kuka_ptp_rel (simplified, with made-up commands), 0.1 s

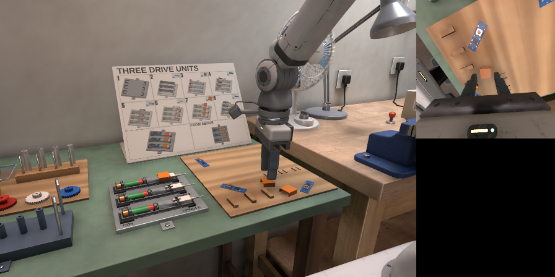R joints -13 9 132 0 38 -63, 412 82 885, 0 0 -100, 97 -24 0, 39. Torso joints 417. Camera -95 420 1172, 89 -32 -33, -34 -94 0

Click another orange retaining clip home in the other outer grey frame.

PTP_REL {A1 -0.02, A2 0.62, A3 0.32, A4 0.00, A5 -0.96, A6 0.02}
